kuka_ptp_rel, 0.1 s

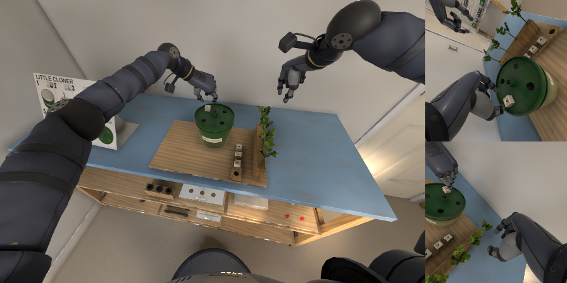R joints 118 60 -98 109 80 -77 51, 547 -270 305, 0 0 -100, 100 -1 0, 18, tips 15 23 124, 15 70 125, 6 44 74, -10 40 66, -22 39 60. L joints 89 10 -79 48 111 -66 -78, 685 -31 209, 36 -11 -93, 25 97 -2, 20, tips 15 -23 124, 15 -71 125, 7 -44 67, -10 -41 59, -22 -40 54. Torso joints 703. Camera 130 -7 562, 67 -5 -74, -8 -100 0

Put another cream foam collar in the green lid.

R: PTP_REL {A1 -0.06, A2 -0.02, A3 -0.02, A4 -0.11, A5 0.00, A6 0.07, A7 -0.08}
L: PTP_REL {A1 0.19, A2 3.75, A3 -0.87, A4 7.89, A5 -0.68, A6 1.57, A7 4.12}
L: GRIP(22.0)
L: SET_middle({middle_x -0.5, middle_y 0.1, middle_z 2.6})
L: SET_ring({ring_x 0.1, ring_y 0.5, ring_z 2.0})
L: SET_little({little_x 0.4, little_y 0.3, little_z 1.7})
